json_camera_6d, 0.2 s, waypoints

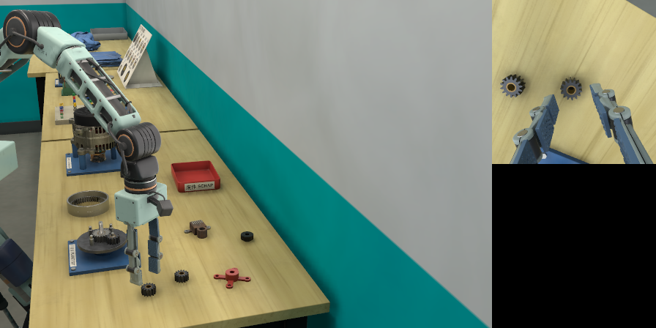R -212 220 1263, -1 94 34, -52 29 -80, 46. Base. Camera 1486, 1 -94 -35
{"arm": {"position": [-0.212, 0.220, 1.263], "rotation": [0.853, 0.184, -0.488, -0.521, 0.286, -0.804], "gripper": 0.046}, "base": [0.000, 0.000, 0.000]}

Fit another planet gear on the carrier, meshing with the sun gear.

{"arm": {"position": [-0.207, 0.239, 1.272], "rotation": [0.772, 0.223, -0.595, -0.636, 0.257, -0.728], "gripper": 0.045}, "base": [0.000, 0.000, 0.000]}
